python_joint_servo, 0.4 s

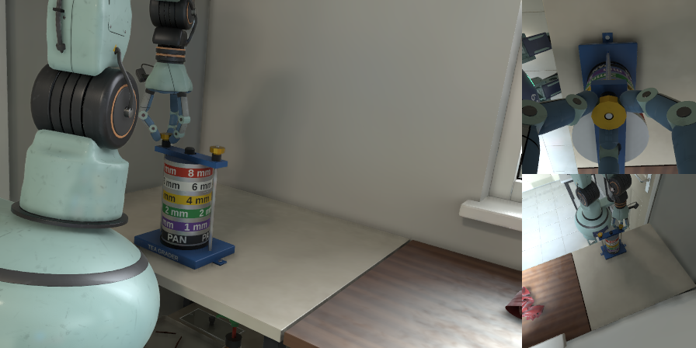R joints -17 -12 136 -4 46 59, 254 79 984, 1 0 -100, 77 -63 1, 23, tips 0 -19 146, 17 10 146, -17 10 146. Torso joints 227. Base. Camera -576 -576 1168, 87 44 -23, 47 -88 10
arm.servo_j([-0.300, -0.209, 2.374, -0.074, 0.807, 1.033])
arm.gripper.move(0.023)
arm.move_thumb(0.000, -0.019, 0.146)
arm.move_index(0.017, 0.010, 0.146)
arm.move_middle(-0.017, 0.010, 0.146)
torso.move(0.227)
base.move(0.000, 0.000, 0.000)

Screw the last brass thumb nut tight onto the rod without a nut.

arm.servo_j([-0.298, -0.211, 2.376, -0.072, 0.804, 1.873])
arm.gripper.move(0.008)
arm.move_thumb(0.000, -0.008, 0.141)
arm.move_index(0.001, 0.001, 0.138)
arm.move_middle(-0.001, 0.000, 0.138)
